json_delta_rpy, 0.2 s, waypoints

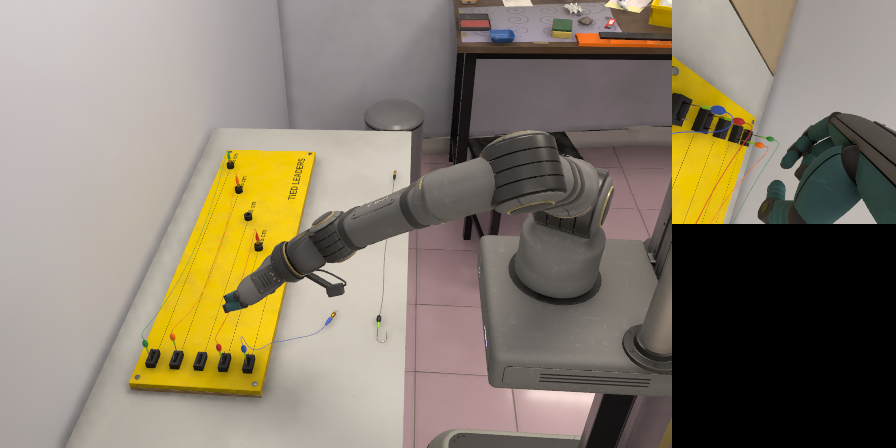R 579 87 152, 53 -47 -70, 67 74 0, 7, tips 14 26 90, 15 54 91, 5 37 62. Base. Camera 313 854 935, 10 -77 -63, -99 -10 -4

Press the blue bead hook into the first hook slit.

{"arm": {"position": {"x": 1.0, "y": -0.3, "z": -0.6}, "grip": 0.10, "thumb": {"thumb_x": 0.1, "thumb_y": 0.1, "thumb_z": 0.0}, "index": {"index_x": 0.0, "index_y": -0.2, "index_z": -0.1}, "middle": {"middle_x": -0.1, "middle_y": 0.3, "middle_z": -0.4}}, "base": {"forward": 0.5, "left": -0.1, "turn_left": 0.0}}
